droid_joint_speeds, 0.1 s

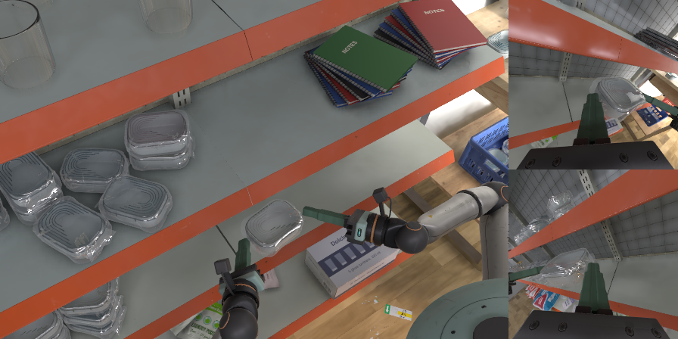R joints 102 45 -75 133 41 -62 -77, 466 -23 922, 82 54 -18, 39 -76 -52, 0. L joints 95 65 -57 127 -102 60 65, 469 148 927, 77 -52 -37, -34 -82 46, 0. Torso joints 21. Camera 19 411 1847, 52 -34 -78, -54 -84 0

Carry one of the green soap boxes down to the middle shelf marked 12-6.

[-0.36, 0.75, -0.09, 0.01, -0.04, 0.75, -0.39, 1.00, -0.19, -0.68, -0.29, -0.12, -0.86, 0.06, 0.49, 0.99, 0.000]
